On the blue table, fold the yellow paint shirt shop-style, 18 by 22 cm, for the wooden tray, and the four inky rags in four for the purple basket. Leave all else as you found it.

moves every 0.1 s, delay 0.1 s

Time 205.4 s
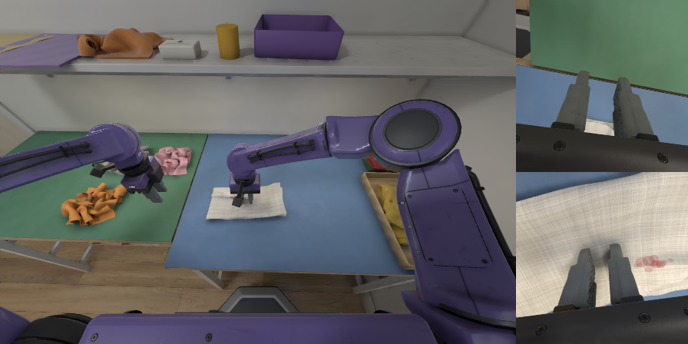C551 R492638331500600500400500497011e558541301 L425616322500600500499500600028e377546255 E500550

R500503500500500500495
R500503500500500500495 L500500500
R500502500
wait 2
R500503500
hold
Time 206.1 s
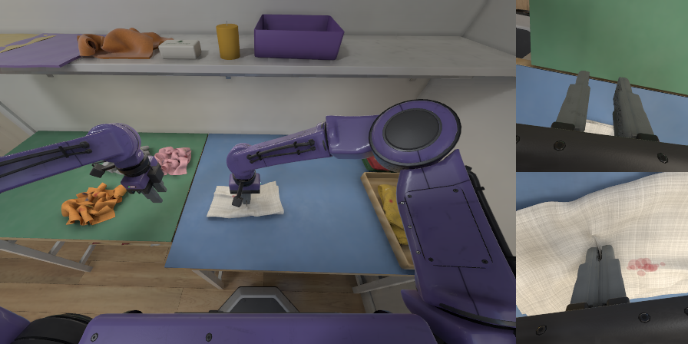C551 R492638331500600500400500497003e558541301 L425616322500600500499500600028e377547255 E500550

hold
R500502500
hold
hold
hold
hold
hold
R501503500
hold
hold
R500502500
hold
hold
hold
hold
hold
R501503500
hold
hold
R500502500
hold
hold
hold
R501503500
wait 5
R500502500
hold
R500503500
hold
hold
hold
R501502500
hold
hold
R500503500
hold
hold
hold
hold
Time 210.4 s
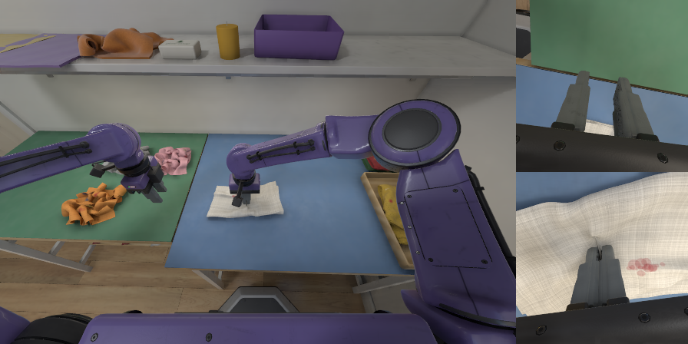C551 R492638331500600500400500498003e558541301 L425616322500600500499500600028e377547255 E500550

hold
R501495499499500501500
R501486499
R501473498500500503500
R500463497500500504500
R499457496500500505500e519482490
R499455496500500506500e521484490
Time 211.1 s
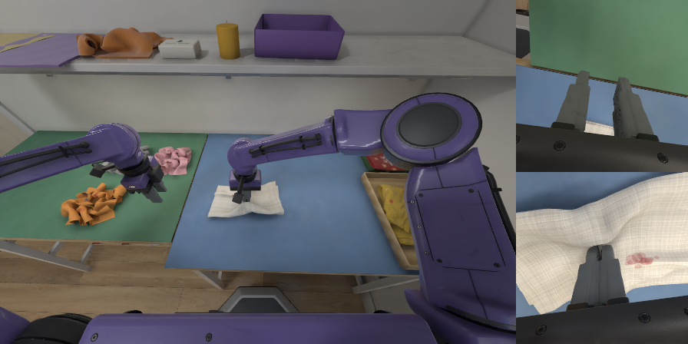C551 R492628330496600500400496498003e563536298 L425616322500600500499500600028e377547255 E500550

R498455496499500507500e522486490
R498455496499500508500e523486489
R497455494499500509500e522487489
R497456493500500509500e522488489
R497462494500500507500
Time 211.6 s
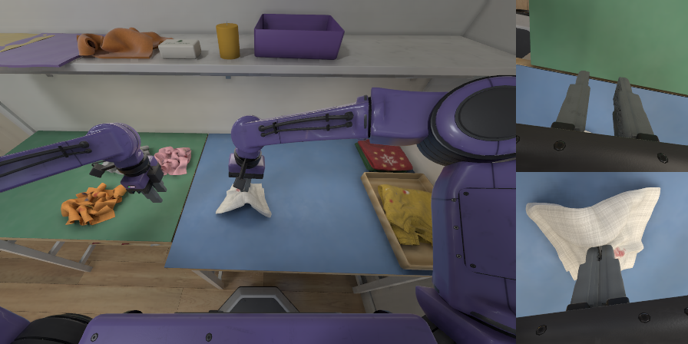C551 R491611328486599499401486498003e572530293 L425616322500600500499500600028e377546255 E500550

R497471495500500506500
R498483497
hold
hold
R500499500
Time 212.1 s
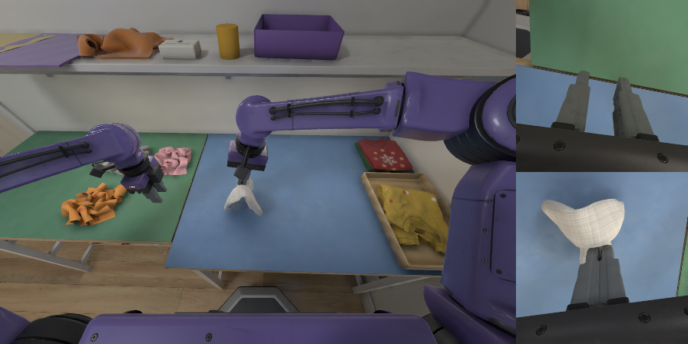C551 R490602326479598499402479498003e575528291 L425616322500600500499500600028e377547255 E500550

hold
hold
hold
hold
hold
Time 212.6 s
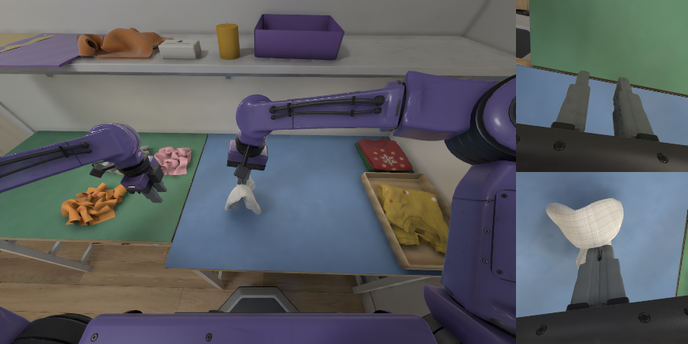C551 R490602326479598499402479498003e575528291 L425616322500600500499500600028e377547255 E500550

hold
hold
hold
hold
hold
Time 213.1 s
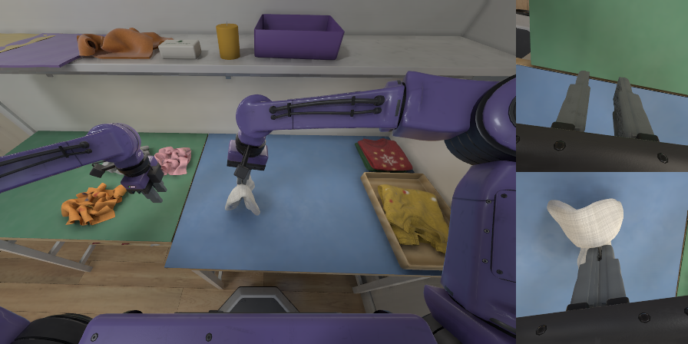C551 R490602326479598499402479498003e575528291 L425616322500600500499500600028e377547255 E500550

hold
hold
hold
hold
hold
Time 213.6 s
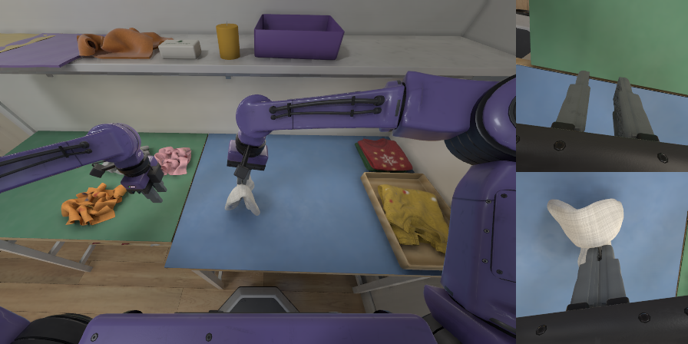C551 R490602326479598499402479498003e575528291 L425616322500600500499500600028e377547255 E500550

hold
hold
hold
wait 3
R500500500500500504500
R501500500500500508500
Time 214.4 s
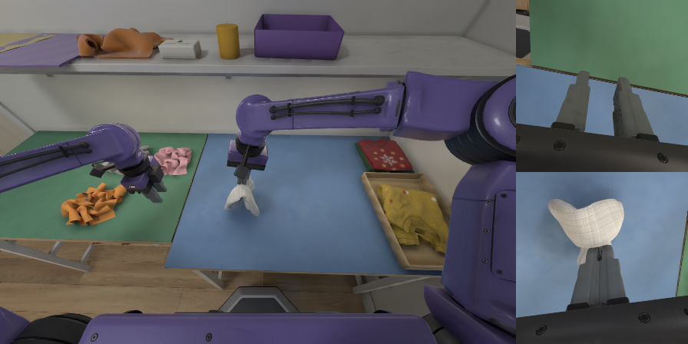C551 R490602326479598499402479498003e575528291 L425616322500600500499500600028e377547255 E500550

R502500500499500513500
R503501499499500516500
R503502499499500519500
R503502499500500520500e541524501
R504503500500500521500
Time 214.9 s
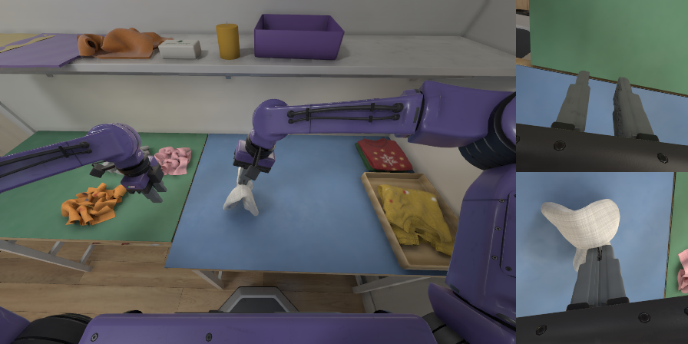C551 R491603326461592499408461498003e588534292 L425616322500600500499500600028e377547255 E500550

R505503500500501521500
R506504500499501521500
R507504500499500521500
R507505500500500521500
R508506500500500521500
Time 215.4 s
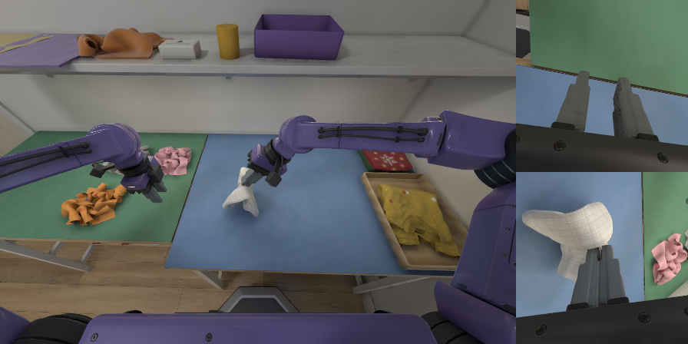C551 R493604326434575498425434499003e603547291 L425616322500600500499500600028e377547255 E500550

R509508500500500520500
R510509500499500520500
R509508500499500517500
R508507500500500513500
R505504500500500508500
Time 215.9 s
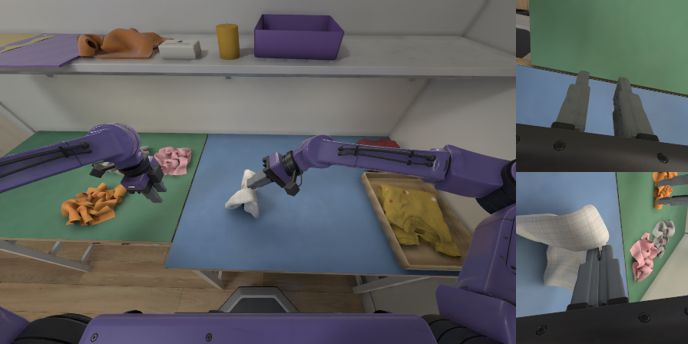C551 R496607326418557498443418499003e614562287 L425616322500600500499500600028e377547255 E500550

R502502500
hold
hold
hold
hold
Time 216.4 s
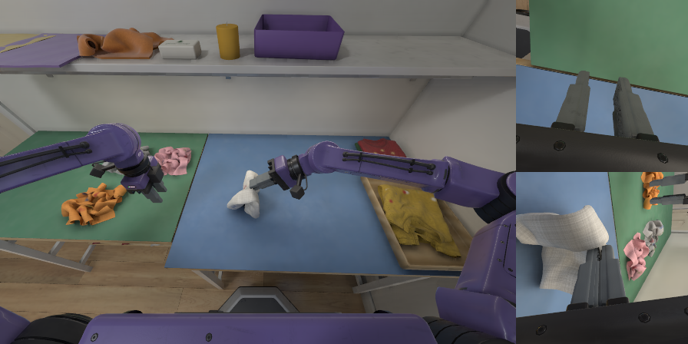C551 R497608326415553498447415499003e615564287 L425616322500600500499500600028e377547255 E500550

R507502500
R514505500
R524510500e517513484
R532515500
R536519500501500499500
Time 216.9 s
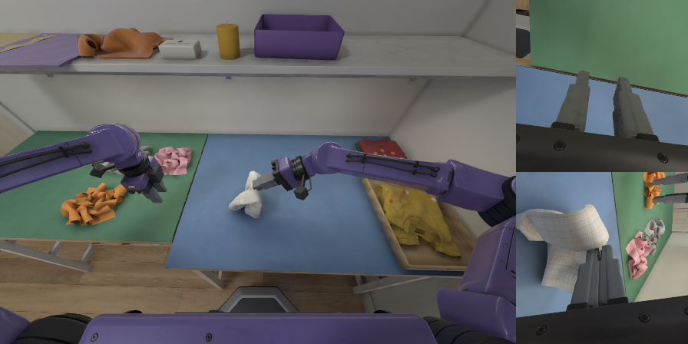C551 R503610326415553498447415499003e619567283 L425616322500600500499500600028e377547255 E500550

R536522501501500498500
R535524501500500497500
R533527501500500496500
R533528501500500495500
R533529500500500493500
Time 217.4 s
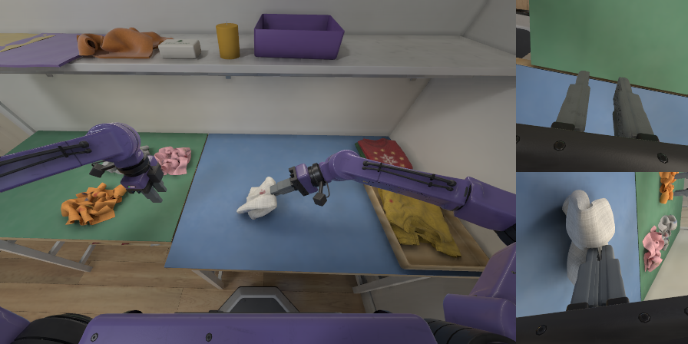C551 R517620327417556498444417499003e625571275 L425616322500600500499500600028e377546255 E500550

R534529500500500491500
R533529500500500490500
R528525501500500491500
R521520501500500493500
R513512500
